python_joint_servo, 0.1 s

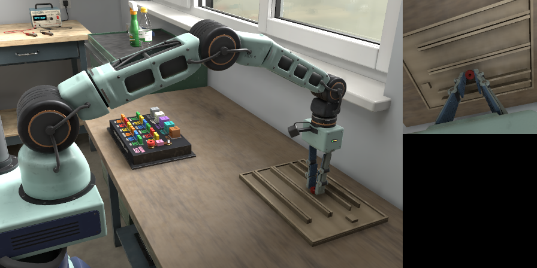R joints 2 66 3 52 -4 62 1, 697 -16 41, 0 -1 -100, 1 100 -1, 25. Torso joints 370. Base. Camera -15 -785 645, 39 82 -41, 91 -42 0
arm.servo_j([0.039, 1.161, 0.047, 0.906, -0.065, 1.078, 0.021])
arm.gripper.move(0.025)
torso.move(0.370)
base.move(0.000, 0.000, 0.000)

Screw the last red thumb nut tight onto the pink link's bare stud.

arm.servo_j([0.039, 1.153, 0.047, 0.909, -0.065, 1.083, 0.021])
arm.gripper.move(0.021)
